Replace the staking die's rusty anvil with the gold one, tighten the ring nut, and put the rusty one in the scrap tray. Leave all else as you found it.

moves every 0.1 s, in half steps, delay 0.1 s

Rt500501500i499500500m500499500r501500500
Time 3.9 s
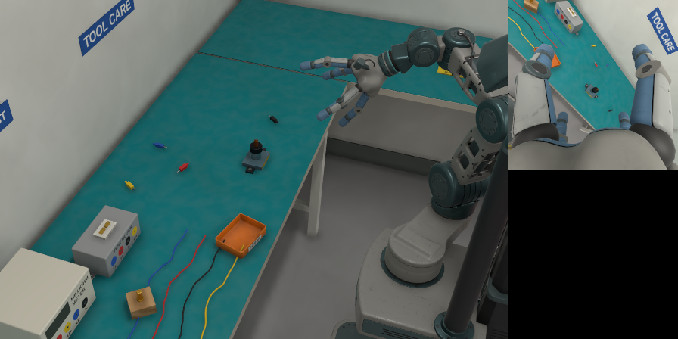C541 R544726584419558511516502599160t500407658i593500658m500593658r407500658e633702525

R496506507497504498500t500512500i488500500m500488500r512500500
R487518518494508494500
R475534532489516488500t500511499i489500499m500489499r511500499
R467546545485522483500t500511499i490500499m500490499r510500499
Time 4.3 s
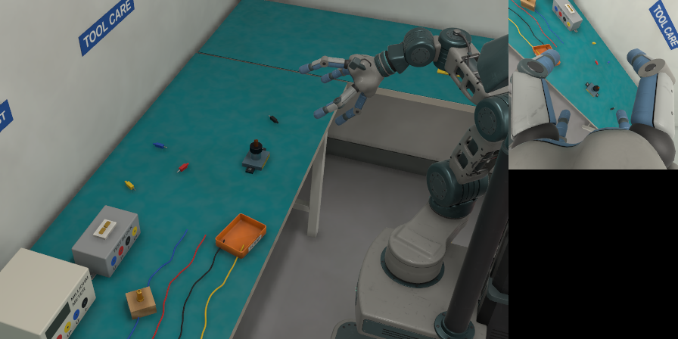C541 R542730587422562513522506597143t500419658i581500658m500581658r419500658e632702528

R461554551484526480500t500512500i489500500m500489500r511500500
R460556553484528480500t500512500i488500500m500488500r512500500
R460556553484530480500t500513500i488500500m500488500r512500500
R460558555485530479500t500512500i488500500m500488500r512500500
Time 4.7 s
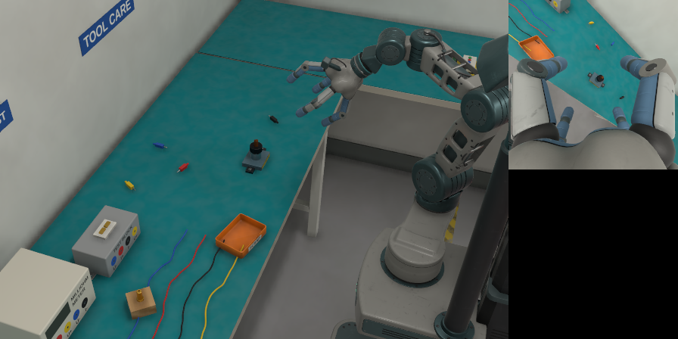C541 R534742598435574518541514590115t500434657i568500658m500568658r432500658e625701538

R457558558485530479500t500512500i488500500m500488500r512500500
R457560558484530480500t500505500i488500500m500488500r512500500
R457560558486530481500t500505500i495500500m500495500r505500500
R457562560488530481500t500503500i495500500m500495500r505500500
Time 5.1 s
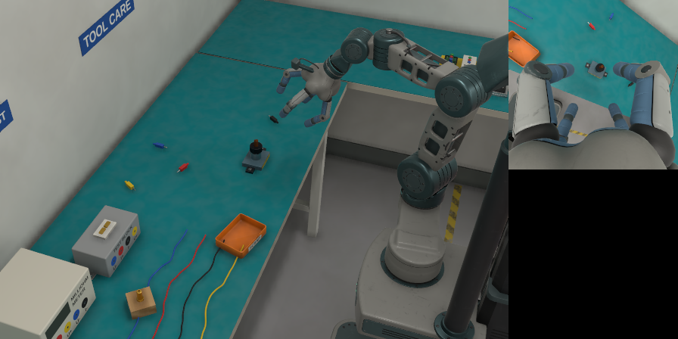C541 R526755611450584521561517577092t500445657i556500658m500556658r444500658e611699550

R454560561488530481500t500505499i493500499m500493499r507500499
R455560559490530482500t500515498i478500496m500478496r522500496
R464550550492526486500t500506499i492500499m500492499r508500499
R474534533495518490500t500496501i505500501m500505501r495500501
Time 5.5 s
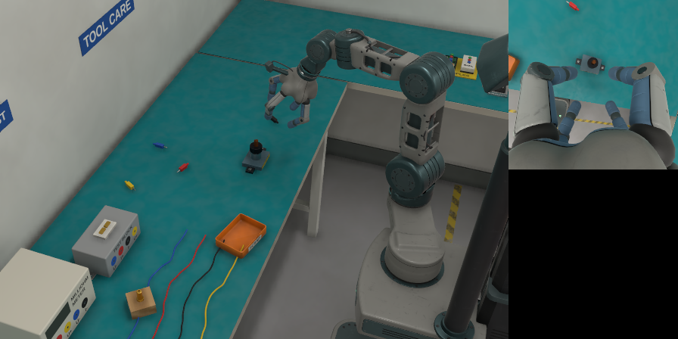C541 R518766621465591522576514564070t500455656i543500656m500543656r457500656e597699559

R487518520497512493500i511500502m500511502r489500502
R494510510
hold
R499502502
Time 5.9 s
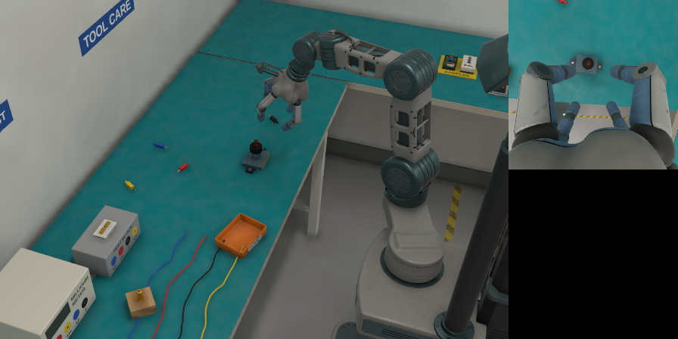C541 R516770625470593522581513558085t500448658i552500658m500552658r448500658e589700564

R497500501
hold
hold
R500502500t500501500i499500500m500499500r501500500
R492512502496508495500t500505500i495500500m500495500r505500500
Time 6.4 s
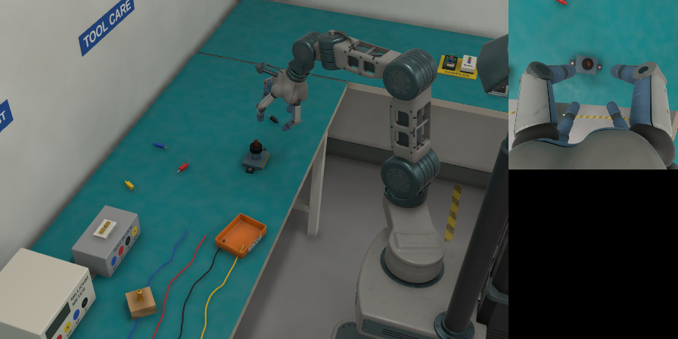C541 R515770625470593522581513558086t500448658i552500658m500552658r448500658e589700564

R482524505491516492500
R471534508486522489500t500505500i495500500m500495500r505500500
R470540510485526486500t500505500i495500500m500495500r505500500
R470542510484528485500t500505500i495500500m500495500r505500500
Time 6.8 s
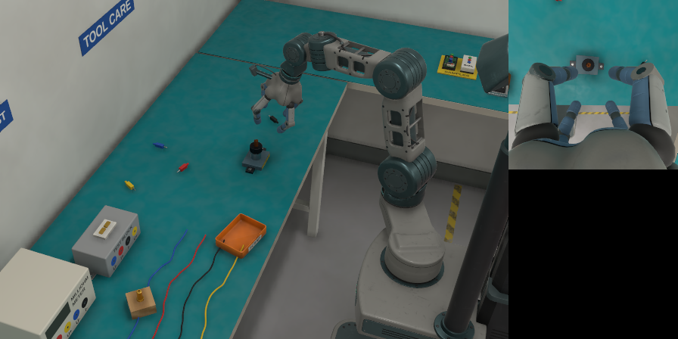C541 R512775627478596518588511547075t500453658i547500658m500547658r453500658e578702569

R469542509484528485500t500505500i495500500m500495500r505500500
R470542510484528485500t500505500i495500500m500495500r505500500
R469544509485528486500t500505500i495500500m500495500r505500500e436536538
R471546508484528488500t500505500i495500500m500495500r505500500
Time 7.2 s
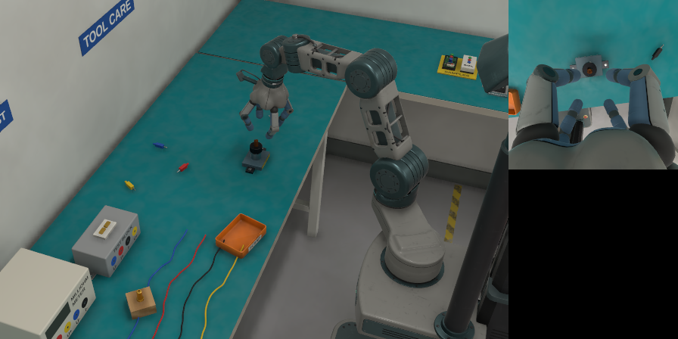C541 R506785628492599509596506527063t500459658i541500658m500541658r459500658e563708577

R476552508486528489500t500505500i495500500m500495500r505500500
R481560507491528492500t500505500i495500500m500495500r505500500
R487566501496528495500t500505500i495500500m500495500r505500500
R497556501498524499500t500505500i495500500m500495500r505500500
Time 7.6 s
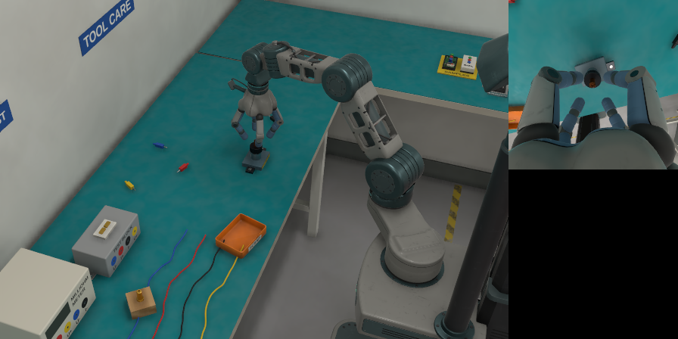C541 R501795629500600501600500509052t500465658i536500658m500536658r464500658e555714583

R500544500500518500500t500505500i495500500m500495500r505500500
R500526500t500505500i495500500m500495500r505500500
R500510500502502501500t500505500i495500500m500495500r505500500
Rt500505500i495500500m500495500r505500500
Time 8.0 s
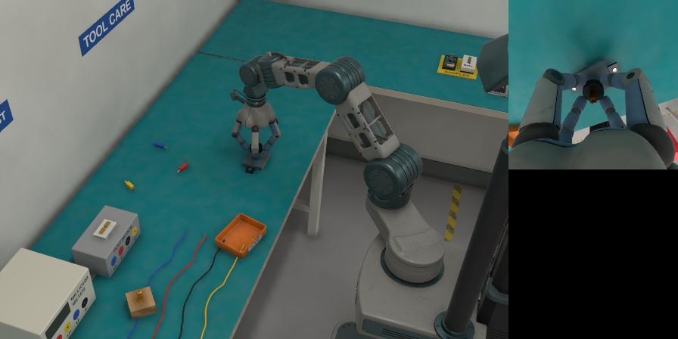C541 R501804630501600500600499495039t500472658i530500658m500530658r470500658e552717584

Rt500505500i495500500m500495500r505500500
Rt500501500i495500500m500499500r502500500
Rt500502499i499500499m500498499r502500499
Rt500513494i482500491m500480491r519500491
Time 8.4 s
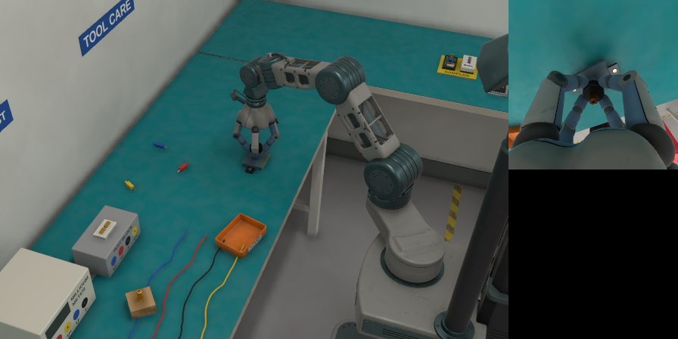C541 R501804630500600500600500495034t500474658i526500658m500528658r473500658e552717584

R500500500500492500500t500524487i467500480m500465480r534500480
R500498500500480500500t500527485i462500476m500460475r539500475
R500498500500454500500t500526485
R500498500500422500500
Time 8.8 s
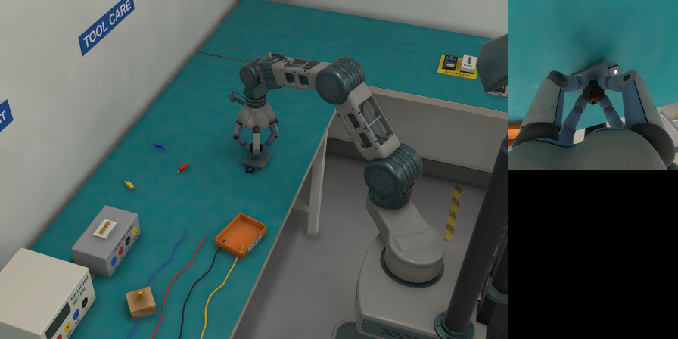C541 R501805630500600500599500512030t500477657i524500657m500525657r475500657e552717584

R501498498500400500500t500527484i462500474m500460473r540500473e510508504
R501498498499394502500t500529482i458500470m500457469r543500469
R501498498499392502500r543500470
R501498498500392500500
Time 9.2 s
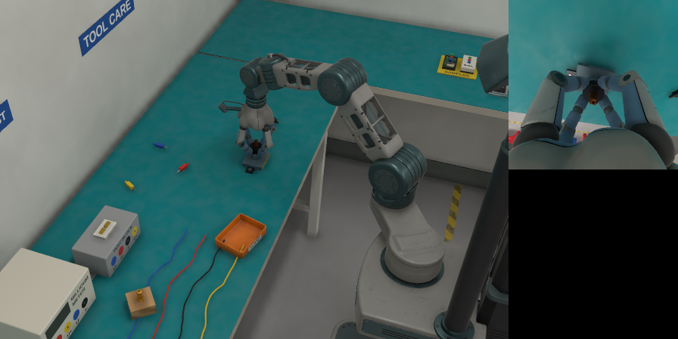C541 R501805629500600500572500569030t500477657i524500657m500525657r475500657e554718585

R501498498500392500500
R503498499500392500500
R503498499500390500500e508508505
R503498499500390500500
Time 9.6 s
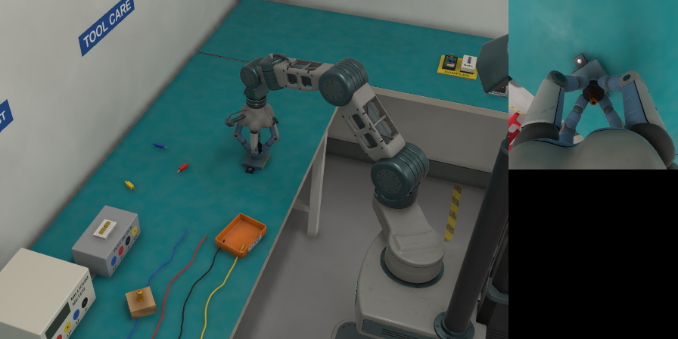C541 R501805629500600501502499600029t500477656i524500657m500525657r475500657e555718585

R503498499498392499500
R503498499498392499500
R503498499500392500500
R502498501500392500500
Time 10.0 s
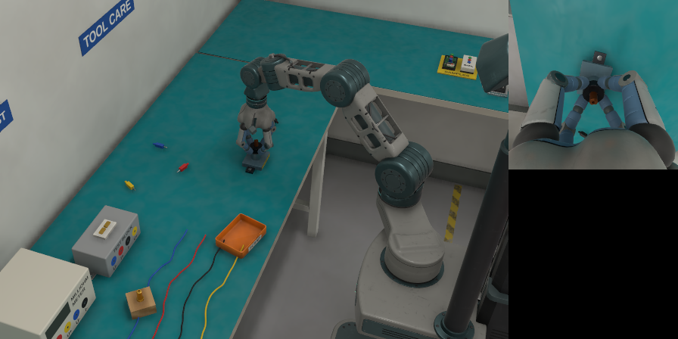C541 R501804629500600500431500572029t500477656i524500657m500525657r475500657e556720586

R502498501501392498500e505512503
R502498501501392498500
R502498501500392500500
R502498501498392499500
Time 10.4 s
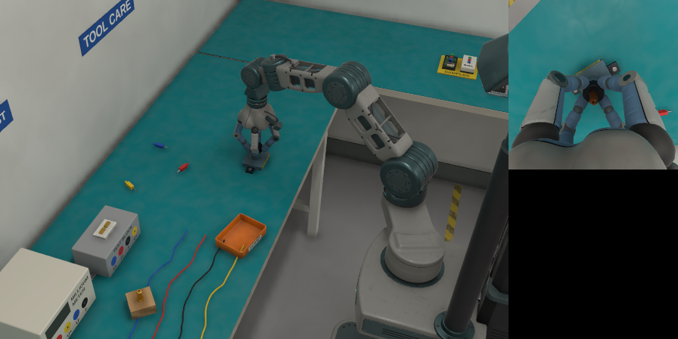C541 R501804629500600501400500502029t500477656i524500657m500525657r475500657e557721586

R502498501500392500500
R502498501501392498500
R501498503501392498500e503510499
R501498503501392498500
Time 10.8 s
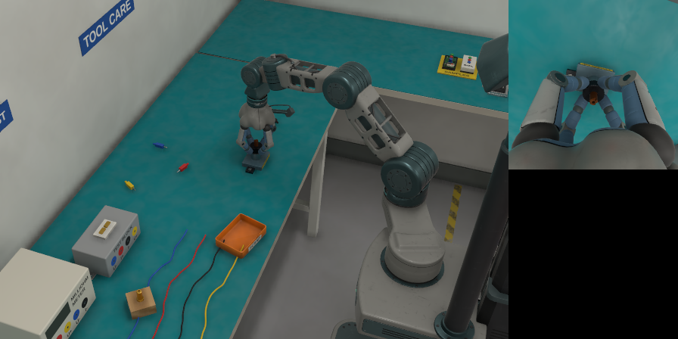C541 R501804630500600500428500431029t500477656i524500657m500525657r475500657e557722587

R501498503500392500500
R501498503500392500500
R499498502500392500500t500515493i477500488m500475488r524500488
R500498500502392501500t500500501i501500500m500499500r501500500e502508501
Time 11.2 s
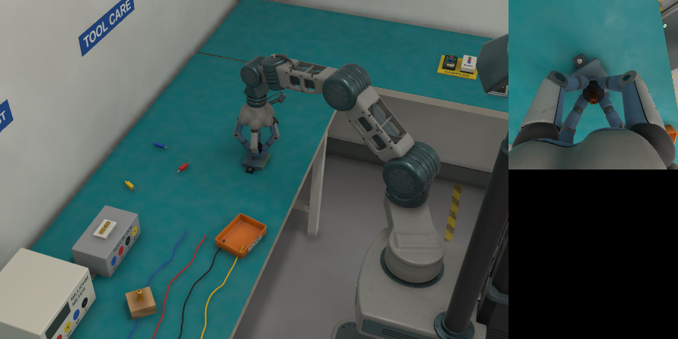C541 R501804630500600499507499400030t500477657i524500657m500526657r475500657e557724588

R500498500502414501500t500498500i502500500m500502500r498500500
R500498500502456501500t500496500i504500500m500504500r496500500
Rt500493499i506500500m500506499r494500499
Rt500493500i507500500m500506499r494500499
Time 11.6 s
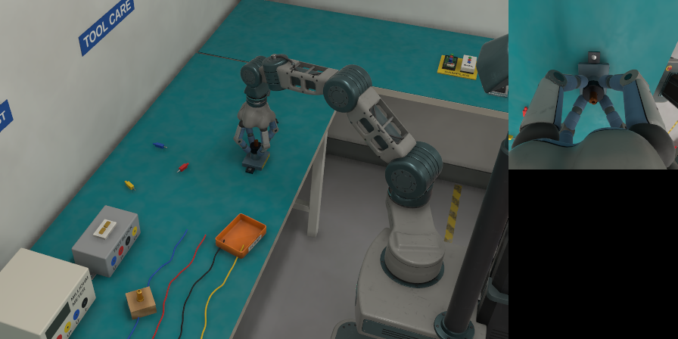C541 R501804630500600500545500411039t500472657i528500657m500530658r470500657e558725587

R500500500500500500500i505500500m500503500r496500500
Rr499500500
R500500500500508500500
R500500500500546500500
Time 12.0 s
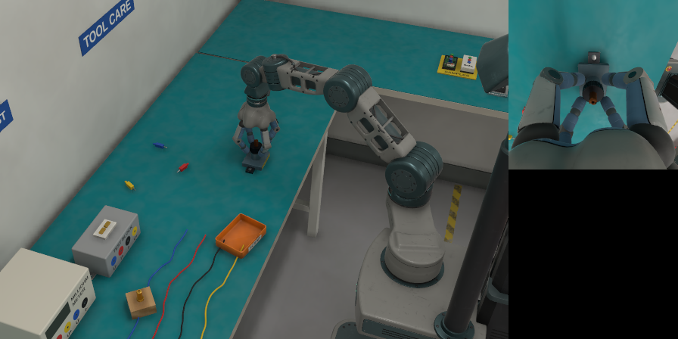C541 R501804630500600500543500410047t500467657i533500657m500533658r467500657e558725587

R500500500500586500500
R498498499500606500500
R500498500500612500500e497500501
R500500500500612500500
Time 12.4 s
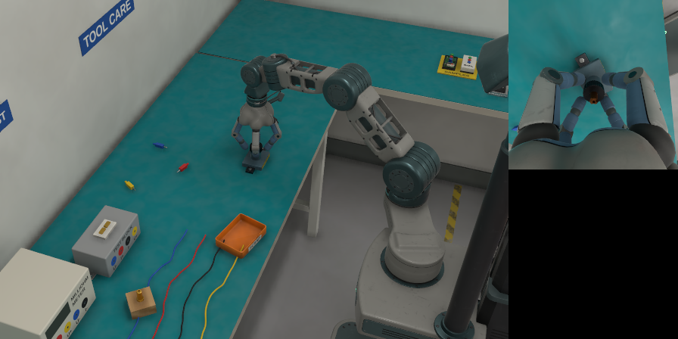C541 R501804630500600500475500403047t500467657i533500657m500533658r467500657e558723587

R502500501500612500500
R499500497500612500500
R499500497498612499500
R500500500500612500500
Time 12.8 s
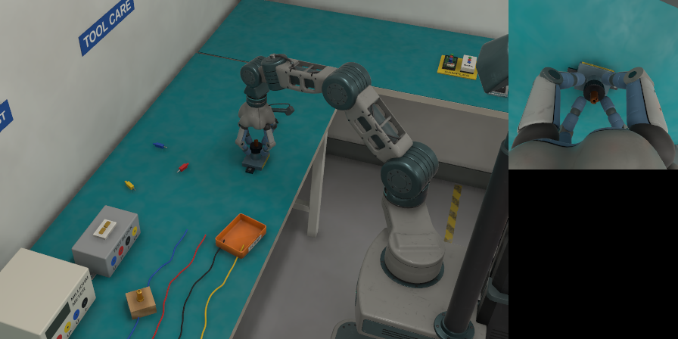C541 R501804630500600500413500451047t500467657i533500657m500533658r467500657e557722587

R500500500500612500500e497498501
R500498500500612500500
R502498501500612500500
R500500500500612500500
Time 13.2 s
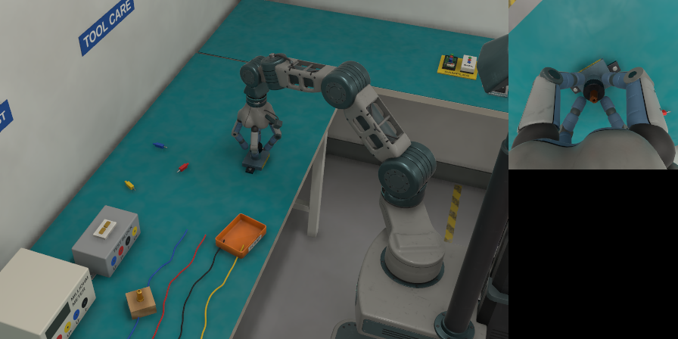C541 R501804630500600500405500530047t500467657i533500657m500533658r467500657e556721586

R498500499500610500500
R500500500500612500500e500498500
R500500500500612500500
R501500498500612500500
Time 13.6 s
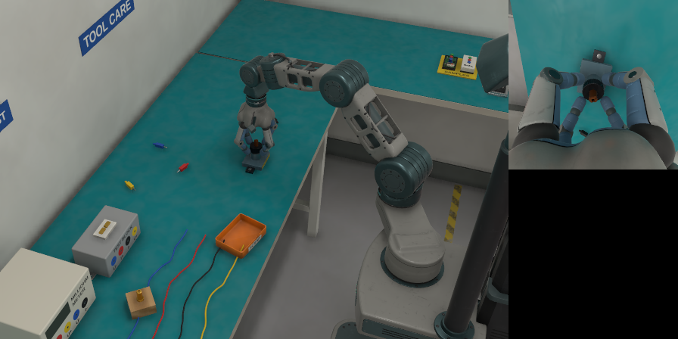C541 R501804630500600500456500590047t500467657i533500657m500533658r467500657e555720586

R501500498500612500500
R500498500500612500500
R500498500502612501500e499496497
R498500499502612501500
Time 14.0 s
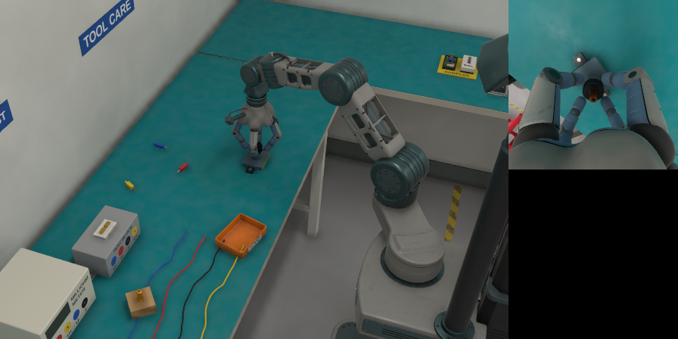C541 R501804630500600500526500597047t500467657i533500657m500533658r467500657e554718586

R502500501500612500500
R500500500500610500500
R498500499500610500500t500504501i496500501m500495500r504500501
R500498500500612500500
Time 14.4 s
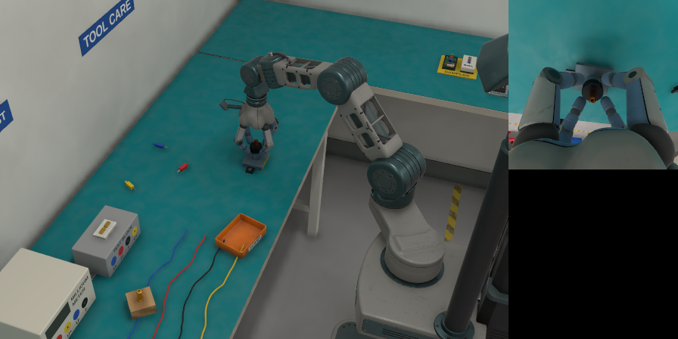C541 R501804630500600500592500540046t500468657i533500657m500532658r468500657e553717585

R500500500500606500500t500505500i496500500m500495500r505500500e498498499
R500500500500568500500t500506500i494500500m500495500r506500500
Rt500506500i494500500m500495500r506500500
Rt500501500i495500500m500495500r502500500
